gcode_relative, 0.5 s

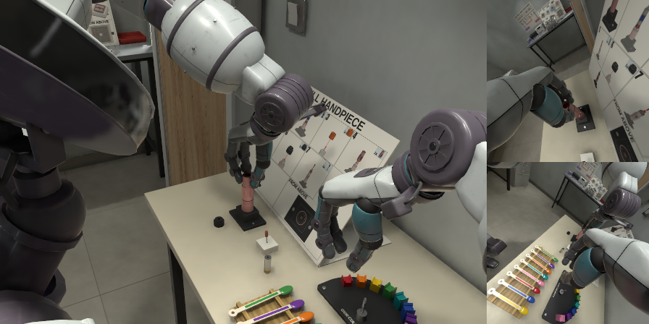R 544 -66 196, 1 0 -100, 0 100 0, 17, tips 21 39 153, 34 77 155, 9 77 154. L 609 283 118, -1 0 -100, 9 -100 0, 14, tips 22 -40 153, 33 -75 154, 9 -75 154. Camera 155 -376 628, 48 72 -51, 84 -55 1

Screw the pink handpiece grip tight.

T1 G91 G1 X0.0 Y0.0 Z0.0 A0.0 B0.0 C0.0 S17.4
T2 G91 G1 X-1.7 Y-0.8 Z-1.3 A-0.7 B-0.1 C-59.5 S0.5
T2 M100 (thumb) -0.8 1.3 0.8
T2 M100 (middle) -0.6 -0.9 0.0
